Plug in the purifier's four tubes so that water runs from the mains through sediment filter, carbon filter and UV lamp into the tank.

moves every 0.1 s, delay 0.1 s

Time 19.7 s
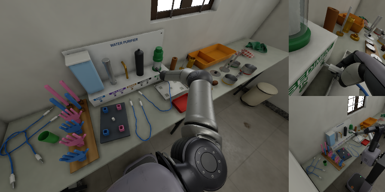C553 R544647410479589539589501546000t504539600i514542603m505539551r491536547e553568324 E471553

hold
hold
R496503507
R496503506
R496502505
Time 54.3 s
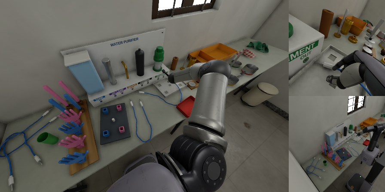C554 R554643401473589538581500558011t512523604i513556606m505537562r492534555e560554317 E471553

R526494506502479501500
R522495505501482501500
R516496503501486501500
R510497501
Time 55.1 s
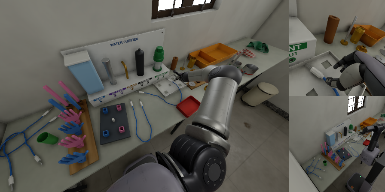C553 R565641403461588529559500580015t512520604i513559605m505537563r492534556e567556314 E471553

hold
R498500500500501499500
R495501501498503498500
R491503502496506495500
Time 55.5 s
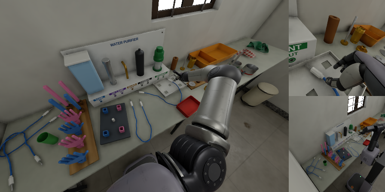C553 R564641404462588529560500580015t512520604i513559605m505537563r492534556e566556314 E471553

R488506504494509493500
R486509505493510491500
R486510506493509492500
R487511506496506494500
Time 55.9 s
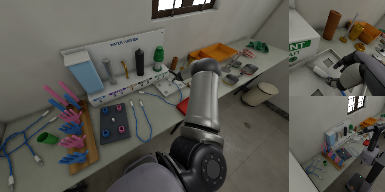C554 R562644405471592525567501574015t512520604i513559605m505537563r492534556e552554320 E471553

R489511506498504496500
R493512504
R495511502
R497508500500500500500
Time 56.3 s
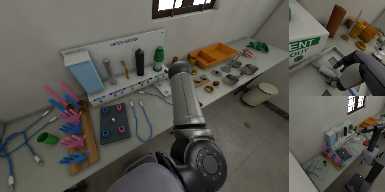C554 R559648407476594524571500571015t512520604i513559605m505537563r492534556e532560325 E471553

hold
hold
hold
hold
Rt500504500i499497500
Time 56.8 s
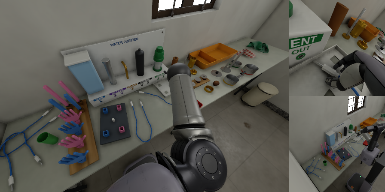C554 R558650407476594524571500571015t512520604i513559605m505537563r492534556e532562325 E471553

hold
Rt500504500i500497500
Rt500503500i500496500
Rt500503500
Rt500503500i500496500
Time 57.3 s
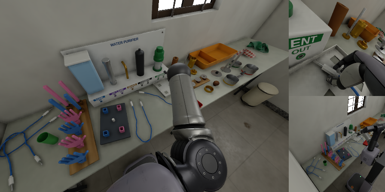C554 R558650407476594524571500571009t512524604i513556605m505537563r492534556e532562325 E471553

Rt500503500i500496500
Rt500503500i500496500
Rt500501500
Rt501506498i501493498m500500499r500500499
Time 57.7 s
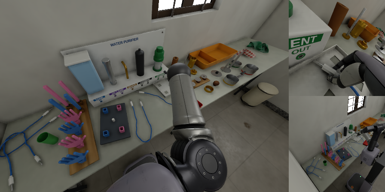C554 R558650407476594524571500571005t513527604i513552606m505537563r492534556e532562325 E471553

Rt502514495i503486494m500500497r500500497
Rt502520492i504480491
Ri503482492m500500497
Rt502519492i503482492m500500497r500500498
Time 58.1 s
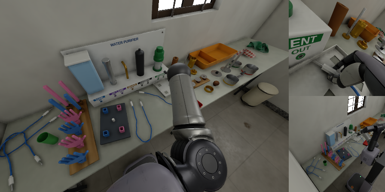C554 R558650407476594524571500571002t513529604i514550605m505537560r492534553e532562325 E471553

Rr500500498
Rt502519493m500500497r500500498
R500497499
R500493498501501501500m500500498r500500498
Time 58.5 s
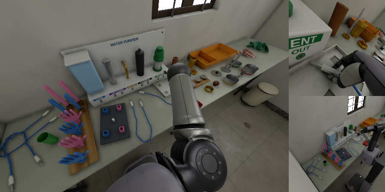C554 R558650407476594524571500571001t513529603i517550605m505537557r492534551e532562325 E471553

R500488496502504502500m500500498
R500482493503507502500
R495482489503510502500t505518493m500500498r500501498
R487485485503513502500e499475494
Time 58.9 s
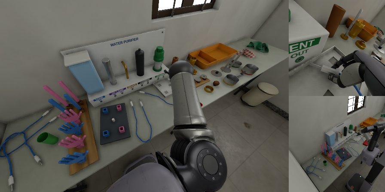C554 R558647406476593526573500568001t512530604i517550605m505537555r492534549e533558324 E471553

R481491483502515502500e492478494
R479496482502515502500e486485496
R481498485501513501500m500501499r500501499e484490497
R484500489501510501500
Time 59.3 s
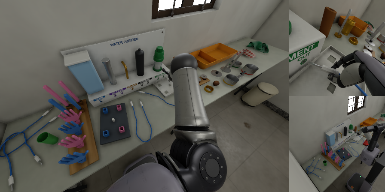C554 R554643402478592533583500556001t513529604i517550605m505537553r492535548e532551323 E471553

R490499494t506519492
R495499497500503500500
hold
hold
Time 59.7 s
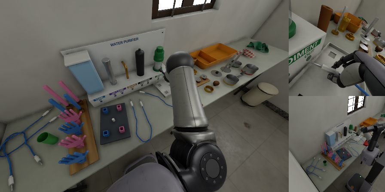C554 R550644400480591535588500548002t514529604i517550605m505538553r492536547e528549322 E471553

hold
hold
hold
R499500499500502500500
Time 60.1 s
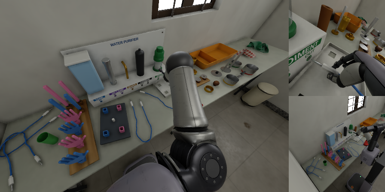C554 R550644400481592535588500548002t515529604i517550605m505538553r492536547e528549322 E471553

R499500499499505499500
R499501498498508499500
R498502497497510498500
R498502497497510498500
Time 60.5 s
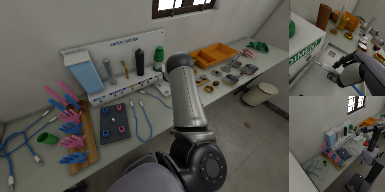C554 R549644400483592535590500544002t515529604i517550605m505538553r492536547e528550322 E471553

R499502497497509499500
hold
Rt505519492i500481491
hold
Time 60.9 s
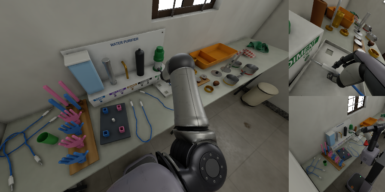C554 R549645399488593534594500535002t515529604i517550605m505538553r492536547e530551323 E471553

Ri501482492
Rt501519492i503484493
R499499499
Rt498518493i503483493
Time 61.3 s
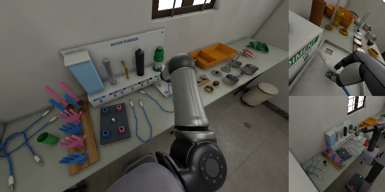C554 R549645399488593533594500534001t520530604i513549604m505538553r492536547e530551323 E471553

R499499500502498500500
R500498500504493501500
R501498500506489502500
R502498499506487503500e490497499
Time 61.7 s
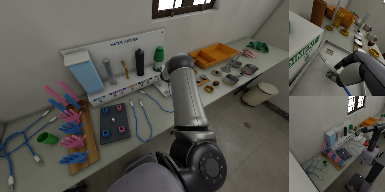C554 R549645400487593535593500536001t518530604i513550605m505538553r492536547e529551323 E471553

R502499498506487504500t498517493
R502501497505487504500
R501500499506487504500
R500499501507486504500
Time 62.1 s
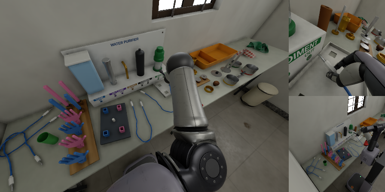C554 R550645399478590538587500550001t518530604i513550605m505538553r492536547e531550322 E471553

R499498501508486504500t497517493i503481492
R499497501507488504500
R499497500505492503500
R499498500t501517493i494481491
